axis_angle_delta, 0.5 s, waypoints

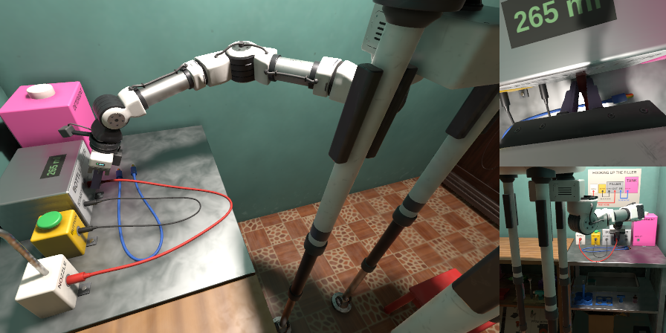R 419 702 56, -1 44 -90, 100 1 -1, 16. Base. Camera -179 468 550, 71 -26 -65, -31 -95 4

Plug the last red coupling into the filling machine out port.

position: 0.0 -0.3 0.0; rotation: 1.00 -0.04 -0.02 1.1; gripper: 0.0
base: 0.0 0.0 0.0
